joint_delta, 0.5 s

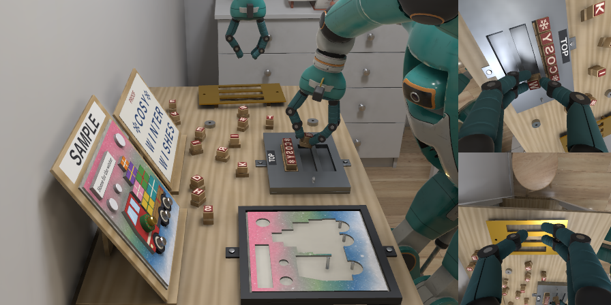R joints 100 97 -65 112 104 -91 -133, 450 -352 954, 1 0 -100, -99 10 -1, 21, tips 0 -20 146, 12 18 147, -12 19 147. L joints 139 51 -103 124 -85 64 68, 411 38 903, 18 -3 -98, 84 -51 17, 15, tips 0 17 145, 12 -13 146, -12 -17 147. Torso joints 399. Base. Camera 759 965 1408, -17 -86 -49, -98 20 -1

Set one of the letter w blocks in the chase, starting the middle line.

R500500500500500500500501t500500500i500500500m500500500 L501500500500501500499485t500496499i500503499m500505498 B500500500
